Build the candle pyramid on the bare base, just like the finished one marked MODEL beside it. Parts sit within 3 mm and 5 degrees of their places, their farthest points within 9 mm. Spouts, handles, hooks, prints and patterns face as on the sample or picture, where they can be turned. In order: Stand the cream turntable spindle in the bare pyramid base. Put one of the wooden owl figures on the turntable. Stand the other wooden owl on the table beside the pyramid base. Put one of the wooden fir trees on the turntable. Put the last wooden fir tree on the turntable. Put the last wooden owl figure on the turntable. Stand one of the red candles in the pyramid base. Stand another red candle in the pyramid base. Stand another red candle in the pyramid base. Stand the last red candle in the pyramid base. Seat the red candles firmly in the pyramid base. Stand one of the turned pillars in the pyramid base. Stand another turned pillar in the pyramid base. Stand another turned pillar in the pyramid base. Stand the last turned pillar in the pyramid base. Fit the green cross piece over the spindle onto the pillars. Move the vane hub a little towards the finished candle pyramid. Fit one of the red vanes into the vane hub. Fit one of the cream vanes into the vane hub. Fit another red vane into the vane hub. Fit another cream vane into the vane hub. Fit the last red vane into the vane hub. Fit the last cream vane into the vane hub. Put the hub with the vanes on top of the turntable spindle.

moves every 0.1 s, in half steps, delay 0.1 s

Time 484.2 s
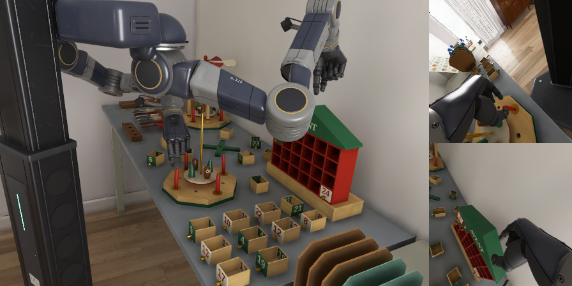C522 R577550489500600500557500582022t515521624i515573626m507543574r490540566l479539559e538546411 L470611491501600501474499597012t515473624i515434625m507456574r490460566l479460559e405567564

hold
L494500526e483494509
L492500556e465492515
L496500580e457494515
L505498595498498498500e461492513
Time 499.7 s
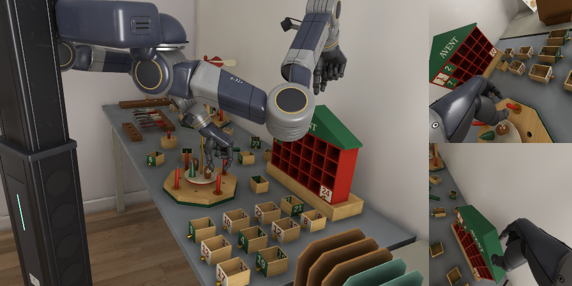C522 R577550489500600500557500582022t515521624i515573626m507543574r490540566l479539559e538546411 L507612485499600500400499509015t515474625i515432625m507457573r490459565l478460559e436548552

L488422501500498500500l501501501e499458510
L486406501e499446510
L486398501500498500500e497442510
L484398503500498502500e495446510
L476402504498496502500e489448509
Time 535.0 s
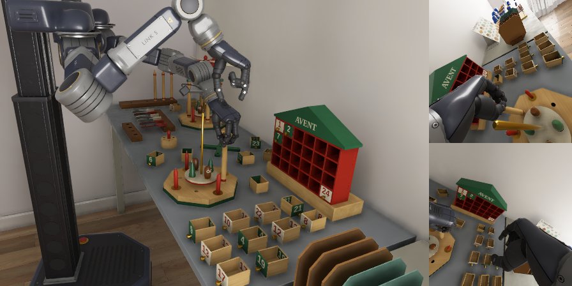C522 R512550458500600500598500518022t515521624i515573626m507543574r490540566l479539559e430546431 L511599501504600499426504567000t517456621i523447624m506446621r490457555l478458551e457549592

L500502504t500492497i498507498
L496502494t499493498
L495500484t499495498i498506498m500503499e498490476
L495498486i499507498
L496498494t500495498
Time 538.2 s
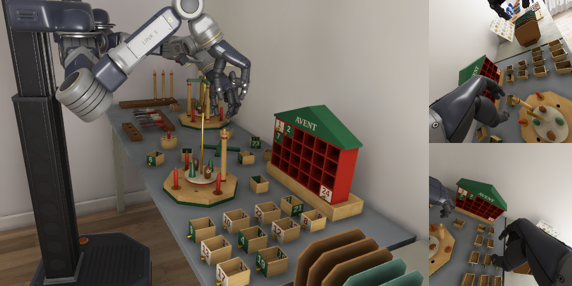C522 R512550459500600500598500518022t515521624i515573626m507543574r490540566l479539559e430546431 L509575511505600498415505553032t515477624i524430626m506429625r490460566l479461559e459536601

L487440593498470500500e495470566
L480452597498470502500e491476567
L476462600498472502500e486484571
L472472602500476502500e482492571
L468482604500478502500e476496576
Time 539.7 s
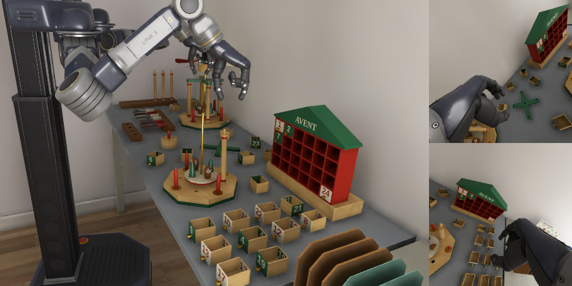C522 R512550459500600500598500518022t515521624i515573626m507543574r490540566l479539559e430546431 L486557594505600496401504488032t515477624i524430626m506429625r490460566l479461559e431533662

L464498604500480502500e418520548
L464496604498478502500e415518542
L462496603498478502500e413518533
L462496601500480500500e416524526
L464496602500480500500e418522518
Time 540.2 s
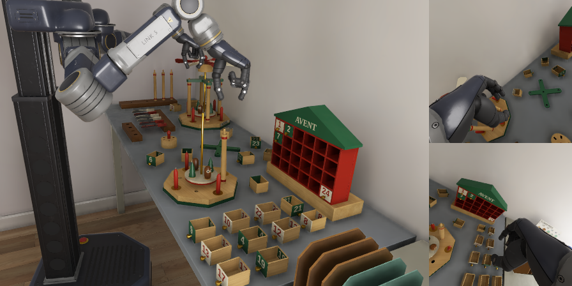C522 R512550459500600500598500518022t515521624i515573626m507543574r490540566l479539559e430546431 L477557622504600495405503468032t515477624i524430626m506429625r490460566l479461559e407539675

L464496602498480502500e417520514
L464496604498480502500e419516508
L464498604500480500500
L464498602500480500500
L464496602500478500500e440512495
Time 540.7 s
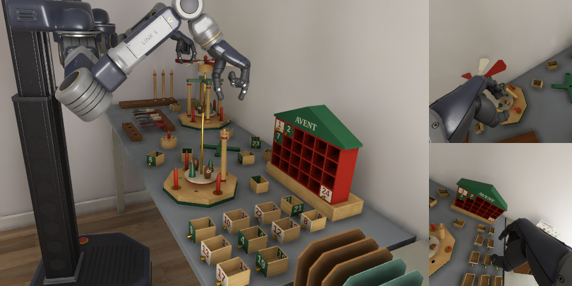C522 R512550459500600500598500518022t515521624i515573626m507543574r490540566l479539559e430546431 L467556651505600495413502451032t515477624i524430626m506429625r490460566l479461559e385545678

L462496601500478500500e444506494
L462496601498480500500e452506492
L464496602498480500500e460506493
L464496602500480500500e468502494
L462496601500480500500e474500494
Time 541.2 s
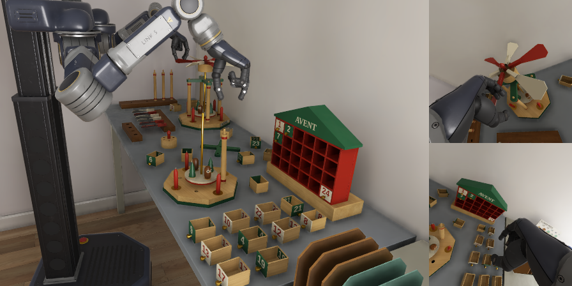C522 R512550459500600500598500518022t515521624i515573626m507543574r490540566l479539559e430546431 L457555679506600494425500434032t515477624i524430626m506429625r490460566l479461559e370548676

L462496601498480500500e478498494
L464496602498478500500e482494497
L464498602500478500500e490490499
L464498602500480500500e494486502
L462496599500480500500
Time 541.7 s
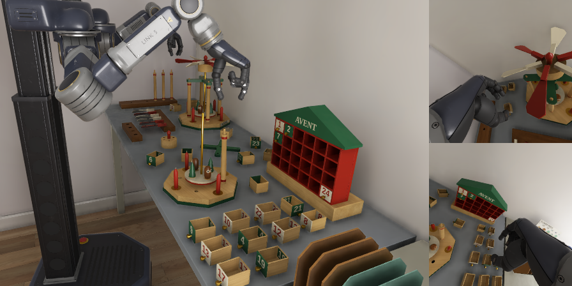C522 R512550459500600500598500518022t515521624i515573626m507543574r490540566l479539559e430546431 L448555707507600493439499421032t515477624i524430626m506429625r490460566l479461559e364547675

L462496599500478500500
L464496600500478498500
L462500599500478498500e513478507
L457510595502476500500e512478507
L451522590502474502500e514488505
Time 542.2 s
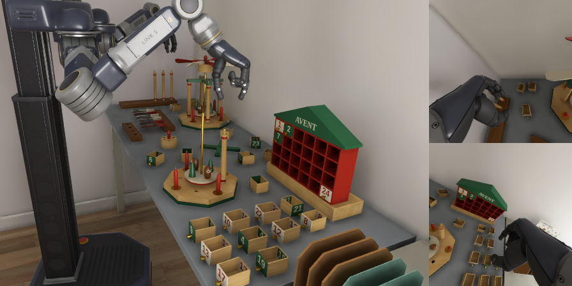C522 R512550459500600500598500518022t515521624i515573626m507543574r490540566l479539559e430546431 L438554735509599493456498410032t515477624i524430626m506429625r490460566l479461559e366542676

L448538580504472504500e510500503
L444552570504468506500e506508500
L443564562504466506500e500516496
L442568554506468506500
L442570548505468508500
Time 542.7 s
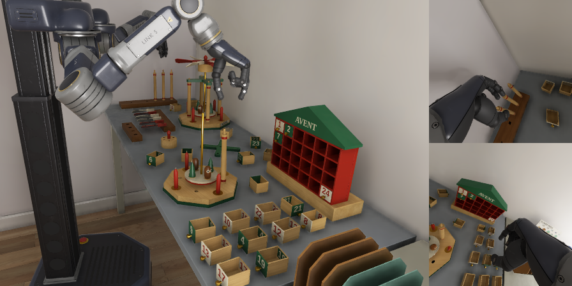C522 R512549459500600500598500518022t515521624i515573626m507543574r490540566l479539559e430546431 L423566757506600497483498402032t515477624i524430626m506429625r490460566l479461559e368542676

L444566546503470508500
L457552535502476506500
L470536524502484504500
L485516511502492502500
L494502502
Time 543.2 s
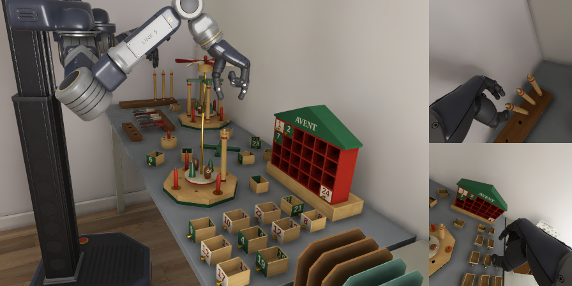C522 R512550459500600500598500518022t515521624i515573626m507543574r490540566l479539559e430546431 L410582769500600499507499400032t515477624i524430626m506429625r490460566l479461559e371546676

hold
L498498498
hold
hold
L500498496
hold
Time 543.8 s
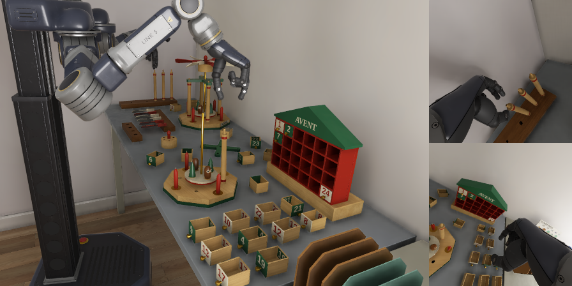C522 R512550459500600500598500518022t515521624i515573626m507543574r490540566l479539559e430546431 L410583769500600500508500400032t515477624i524430626m506429625r490460566l479461559e371546676

hold
hold
L498518498t500497500i500503500m500503500
L498538498t500496500m500501500r500500499
L498544498t500498500m500502500r500500499
L498538500t500497500i500502500m500501500
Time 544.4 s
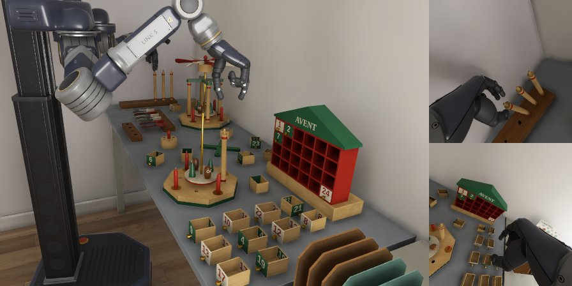C522 R512550459500600500598500518022t515521624i515573626m507543574r490540566l479539559e430546431 L410587768500600500508500400028t515475624i524432626m506431625r490460566l479461559e371549676

L498534500t500501500i500500499m500502500r500500501
L498530498t500497500i500505500m500503500r500500501e496510496
L498518498t500496500i500505500m500504500
L498506498i500504500m500504500
Lt500496500i500505500m500504500
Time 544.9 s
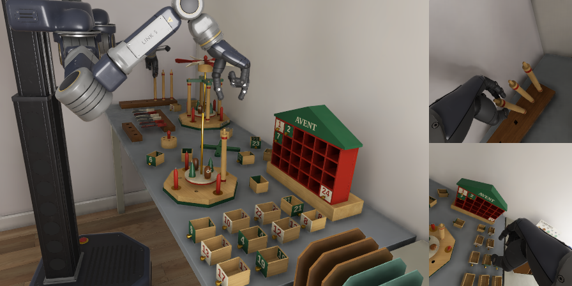C522 R512550459500600500598500518022t515521624i515573626m507543574r490540566l479539559e430546431 L410596769499600500508500400021t515471624i524436626m506434625r490460566l479461559e371552675

Lt500496500i500505500m500504500
Lt500496500i500505500m500504500
Lt500496500i500506500m500505500
Lt500499500i500501500m501500500
Lt500494498i499502499m500501499r500500499l500500499
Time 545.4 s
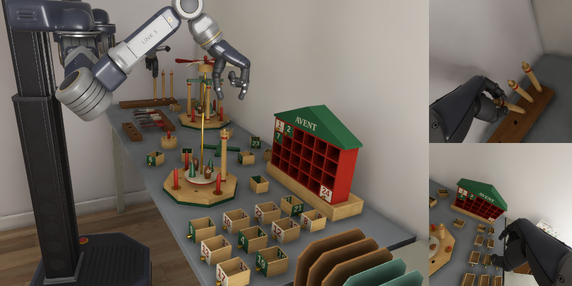C522 R512550459500600500598500518022t515521624i515573626m507543574r490540566l479539559e430546431 L410596768500600500508500400012t515467625i524442626m506439626r490460566l479461559e371552675

Lt501489496i499503498m500503498r500500497l501500497
Lt501488496i499505498m500505498
L498496498t501488496i499507497m500506497r500500497
L498480498t501487496m500508497r500500497l501499497
L498464500t501486496i498508498
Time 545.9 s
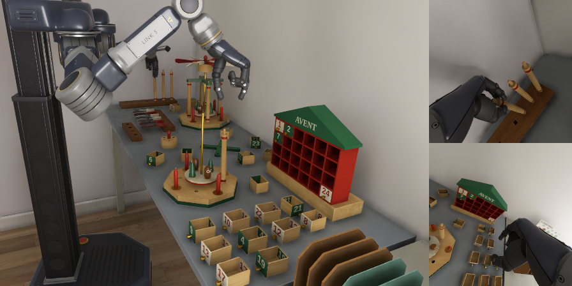C522 R512550459500600500598500518022t515521624i515573626m507543574r490540566l479539559e430546431 L410596768500600500508500400010t515465624i524443625m506439625r490460563l479461557e371552675

L498462498t501486495i498506498r500500497
L498468498500500498500r500500497l500500498
L498480498
Lt502486495m499508496r500499497l500500498
hold
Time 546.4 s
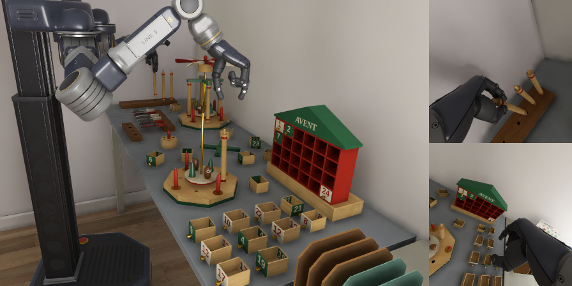C522 R512550459500600500598500518022t515521624i515573626m507543574r490540566l479539559e430546431 L410588769500600500508500400009t515465624i524443625m507439625r490460559l479460553e371549676

hold
L511478489498506496500r499499499l500499499
L528454476495514492500
L539432465493520489500
L546424455491524487500m500508497r500499499l500499499e494472504
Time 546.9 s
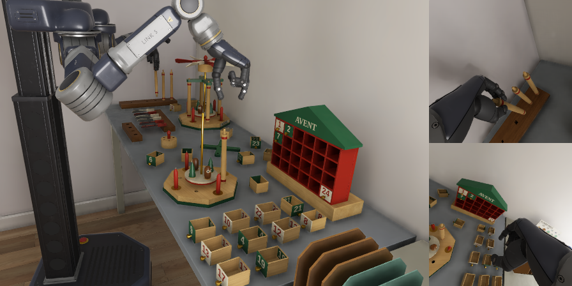C522 R512549459500600500598500518022t515521624i515573626m507543574r490540566l479539559e430546431 L413584766503600498503498400009t516465624i524443625m506439625r490459557l479459551e370548676

L548426444489526487500
L547432431491526489500
L542446419493526491500
L535460408494526494500
L528474400496524496500e469514490
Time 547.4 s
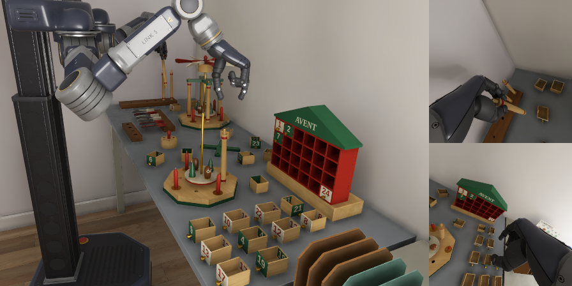C522 R512550459500600500598500518022t515521624i515573626m507543574r490540566l479539559e430546431 L427566749512599488479491403009t516465624i524443625m506439625r490458556l478458550e367544676

L524482396498524498500
L520486393498524500500
L522488393498524500500
L522488393498524500500e483514491
L522490393498524500500e487510493
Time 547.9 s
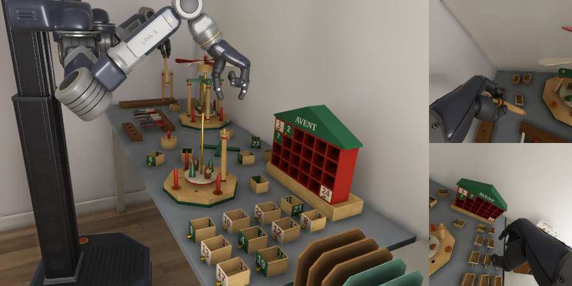C522 R512550459500600500598500518022t515521624i515573626m507543574r490540566l479539559e430546431 L434560721510598485457491410009t516465624i524443625m506439625r490458556l478458550e360550673

L520488393498522500500e494510496
L522488393498522498500e502508498
L522488393498524498500e508506501
L522488393498524500500e514502505
L522488393498524500500t500487496r500499500e519498508
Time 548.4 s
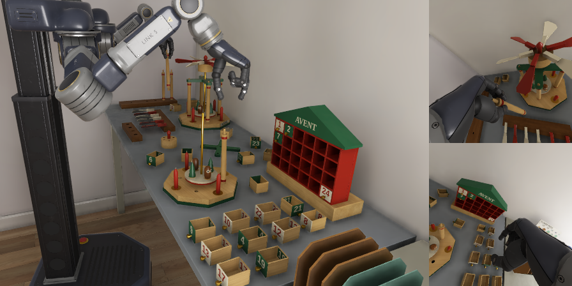C522 R512550459500600500598500518022t515521624i515573626m507543574r490540566l479539559e430546431 L440557692507598483438491422009t516465624i524443625m506439625r490458556l478458550e358552671

L522488395498524500500e525494510
L522486395500524500500e529490514
L522486393500524498500e537488515
L522486393498522498500e543480515
L522488395498522500500e535456517
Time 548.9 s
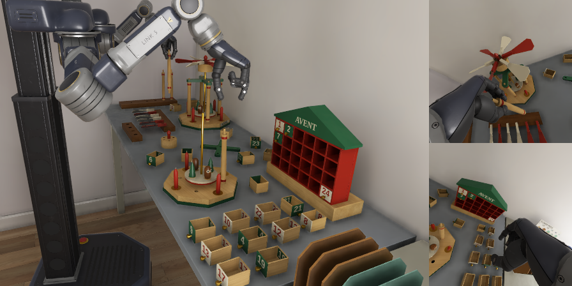C522 R512550459500600500598500518022t515521624i515573626m507543574r490540566l479539559e430546431 L446554663503598483422492438009t515465624i524444625m506439625r490457556l478458550e365550674

L522488395498524500500e535444517
L522486395498524500500e539432515
L522486395498524500500e557434510
L522488395498524498500e574446504
L522488393498524498500
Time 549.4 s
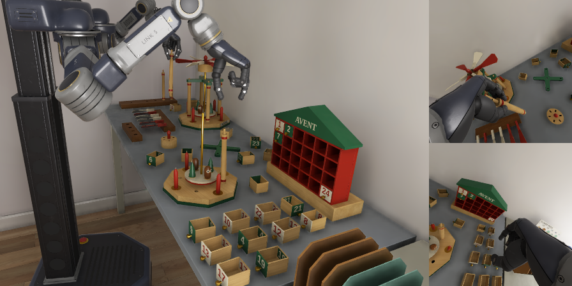C522 R512550459500600500598500518022t515521624i515573626m507543574r490540566l479539559e430546431 L453551634499598482410491457009t515465624i524444625m506439625r490457556l478458550e377534678

L522486395498522498500
L520486395498522500500
L520486395500524500500e610466474
L522486395500524498500e625490460
L522488395498524498500e618492449
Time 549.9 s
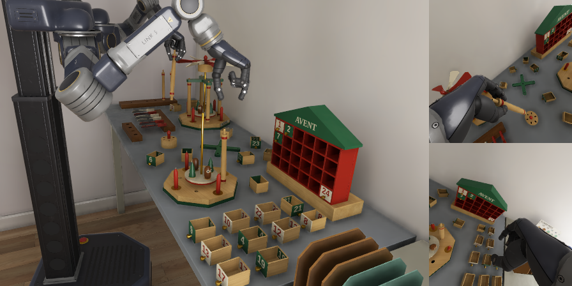C522 R512550459500600500598500518022t515521624i515573626m507543574r490540566l479539559e430546431 L459547604496598482403492478009t515465624i524444625m506439625r490457556l478458550e405522675

L520488395498524500500
L520486397498522500500
L520486397498522498500
L520486395500524498500
L520488395498524498500e562474423
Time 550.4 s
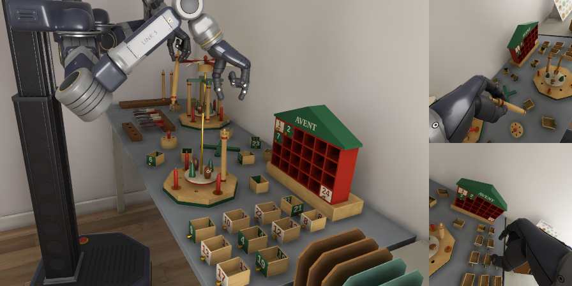C522 R512550459500600500598500518022t515521624i515573626m507543574r490540566l479539559e430546431 L466544575492598483400492500009t515465624i524444625m506439625r490457556l478458550e433516658

L522488397498522498500e554478424
L520486397498522498500e550484420
L520486397498524500500e547492415
L520486397498524500500e541498415
L520486397498524498500e533496414
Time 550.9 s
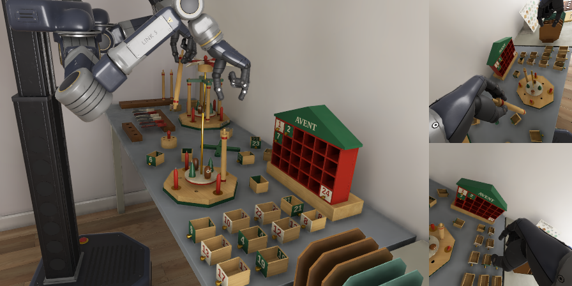C522 R512550458500600500598500518022t515521624i515573626m507543574r490540566l479539559e430546431 L472541546489598485403492522009t515465624i524444625m506439625r490457556l478458550e448511635

L520488397498524498500e527498412
L522488399498522498500e521500409
L522488399498522498500e515502409
L522492397498524498500e509506406
L522510401500524496500
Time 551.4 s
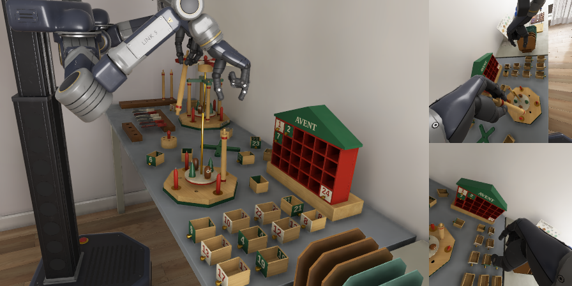C522 R512550458500600500598500518022t515521624i515573626m507543574r490540566l479539559e430546431 L479538517486598487410493543009t515465624i524444625m506439625r490457556l478458550e455510610

L521532409500524494500
L520562429501524492500
L518586451503520490500e505544464
L514600469503516490500e506544478
L512604481503516488500
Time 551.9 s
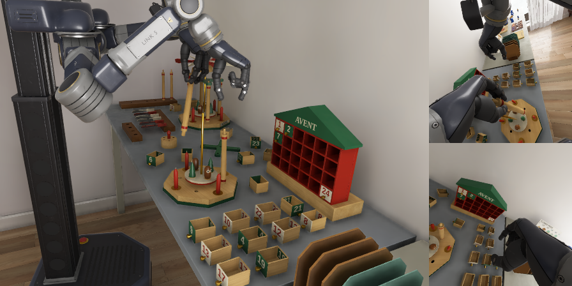C522 R512550458500600500598500518022t515521624i515573626m507543574r490540566l479539559e430546431 L485550494489599493422495562009t515465624i524444625m506439625r490457556l478458550e456518590

L509606483503516488500i499505499m500509496
L507604483503514488500
L509602483503512488500e501550484
L509596485503512488500e497540482
L505576488503510490500
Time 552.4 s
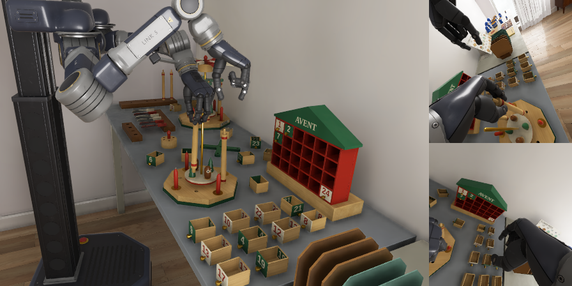C522 R512550458500600500598500518022t515521624i515573626m507543574r490540566l479539559e430546431 L488579488498600498431500572009t515465624i524444626m507439625r490457556l478458550e457532587

L502552494502508494500
L500524498
hold
L498498502
hold
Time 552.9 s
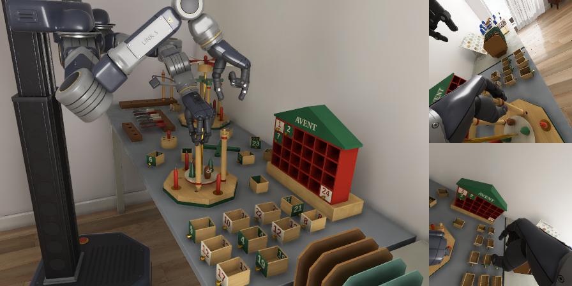C522 R512550458500600500598500518022t515521624i515573626m507543574r490540566l479539559e430546431 L490592486503600499435502576009t515465624i524444626m507439625r490457556l478458550e457538585

L498498502498500500500
L496496504496500502500
L496492506494500506500
hold
hold
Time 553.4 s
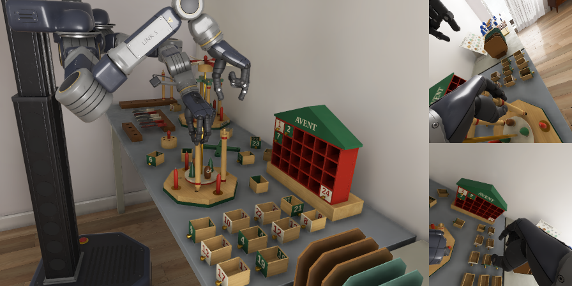C522 R512550458500600500598500518022t515521624i515573626m507543574r490540566l479539559e430546431 L489591486501600497435503576009t515465624i524444626m507439625r490457556l478458550e457538586

hold
hold
hold
L496498504
L496498506
hold
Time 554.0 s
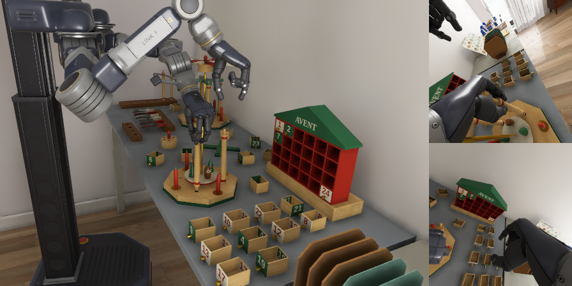C522 R512550458500600500598500518022t515521624i515573626m507543574r490540566l479539559e430546431 L489591487500600496435503576009t515465624i524444626m507439625r490457556l478458550e457538587

hold
hold
L498500500500502500500
L498502498500504502500
hold
L498502502
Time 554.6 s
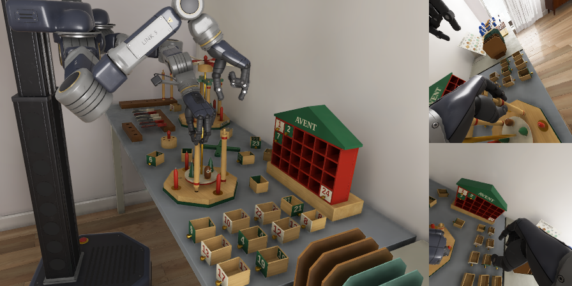C522 R512550458500600500598500518022t515521624i515573626m507543574r490540566l479539559e430546431 L489591486499600496437502577009t515465624i524444626m507439625r490457556l478458550e457539586

L498502502t502486496i499505498m499509496
L498504502
L496504502
L496506502
hold
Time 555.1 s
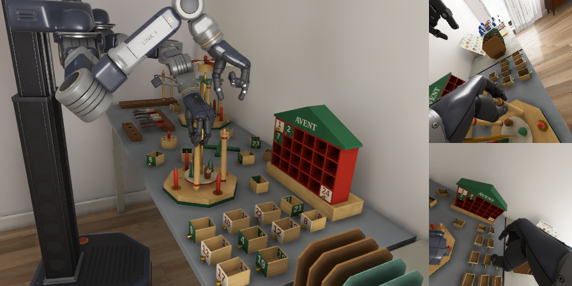C522 R512550458500600500598500518022t515521624i515573626m507543574r490540566l479539559e430546431 L489592486499600496437502577008t516465624i524443625m506439625r490457556l478458550e457540586

hold
hold
L498508502t500485495i499506498m500510496
L498514502t500485494m500510495
L498518504t500484494i498507497m500511495
L498518504
